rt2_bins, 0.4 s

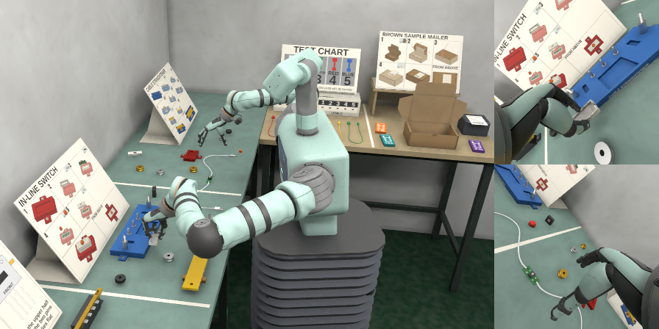R 311 -459 135, 0 0 -100, 100 0 0, 81, tips 13 -10 103, 18 89 104, 3 90 105. L 496 66 71, 0 0 -100, -99 14 0, 10, tips 13 -24 104, 13 -55 105, 5 -37 53. Base. Camera 326 1298 970, -8 -88 -47, -100 7 3

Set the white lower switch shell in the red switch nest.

0 128 127 127 128 128 128 0 128 128 128 128 128 128 128 128 128 128 127 128 128 128 128 255 128 128 128 128 128 128 128 128 128 105 44 114
